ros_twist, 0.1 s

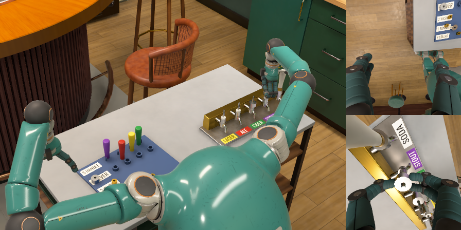R 517 -614 111, -2 1 -100, -95 33 2, 23, tips 0 -22 129, 12 18 130, -12 18 130. L 276 421 307, -1 -1 -100, 0 -100 1, 126, tips 0 75 145, 12 -74 147, -12 -74 147. Base. Camera -745 634 1335, 67 -41 -62, -50 -87 4

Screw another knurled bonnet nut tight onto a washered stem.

right_twist: {linear: {x: 0.000, y: 0.000, z: -0.057}, angular: {x: 0.00, y: 0.00, z: 0.00}}
right_gripper: {position: 0.009}
right_thumb: {thumb_x: 0.000, thumb_y: 0.000, thumb_z: 0.000}
right_index: {index_x: 0.000, index_y: 0.000, index_z: 0.000}
right_middle: {middle_x: 0.000, middle_y: 0.000, middle_z: 0.000}
left_twist: {linear: {x: 0.000, y: 0.000, z: 0.000}, angular: {x: 0.00, y: 0.00, z: 0.00}}
left_gripper: {position: 0.126}
left_thumb: {thumb_x: 0.000, thumb_y: 0.000, thumb_z: 0.000}
left_index: {index_x: 0.000, index_y: 0.000, index_z: 0.000}
left_middle: {middle_x: 0.000, middle_y: 0.000, middle_z: 0.000}
cmd_vel: {linear: {x: 0.000, y: 0.000}, angular: {z: 0.00}}
